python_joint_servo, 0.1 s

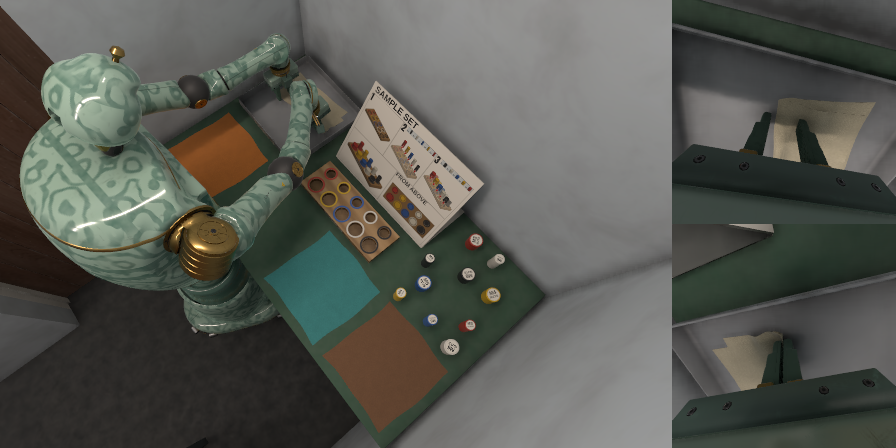R joints 62 -11 -55 39 58 -95 -12, 586 9 21, 18 -3 -98, -97 13 -19, 2. L joints 57 1 -15 43 50 -115 131, 600 197 22, -3 2 -100, 99 -13 -3, 36. Torso joints 344. Base. Camera 91 -579 1164, 24 24 -94, 70 -71 -1
right.servo_j([1.091, -0.194, -0.956, 0.680, 1.012, -1.653, -0.202])
right.gripper.move(0.002)
left.servo_j([0.996, 0.012, -0.270, 0.749, 0.869, -2.009, 2.281])
left.gripper.move(0.036)
torso.move(0.344)
base.move(0.000, 0.000, 0.000)

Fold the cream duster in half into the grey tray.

right.servo_j([1.090, -0.196, -0.957, 0.670, 1.012, -1.643, -0.209])
right.gripper.move(0.000)
left.servo_j([1.001, 0.012, -0.278, 0.726, 0.860, -1.981, 2.267])
